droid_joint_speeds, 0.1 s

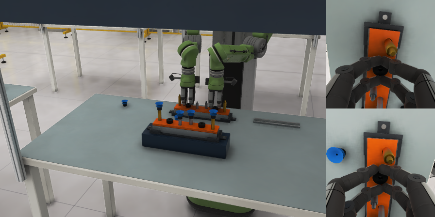R joints -11 -9 41 74 132 132 -43, 469 -123 62, 0 1 -100, -100 -9 -1, 0, tips 18 -11 144, 18 4 144, -18 8 145, -18 -3 141. L joints -26 0 37 67 133 130 -16, 469 8 61, 0 0 -100, 100 9 0, 0, tips 18 5 142, 18 -4 144, -18 -5 142, -18 5 143. Torso joints 824. Base. Camera 1905 267 726, -85 -31 -42, -33 94 -3

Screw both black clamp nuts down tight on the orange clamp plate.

[0.01, 0.14, -0.31, 0.22, -0.03, 0.06, 2.01, 0.98, 0.000, 0.015, -0.008, 0.000, -0.025, -0.016, 0.000, -0.020, -0.019, 0.000, 0.015, -0.014, -0.02, -0.08, 0.25, -0.23, 0.04, -0.08, -1.98, 1.00, 0.000, 0.059, 0.037, 0.000, -0.080, 0.078, 0.000, -0.090, 0.073, 0.000, 0.079, 0.067, 0.000, 0.000, 0.000, 0.00]
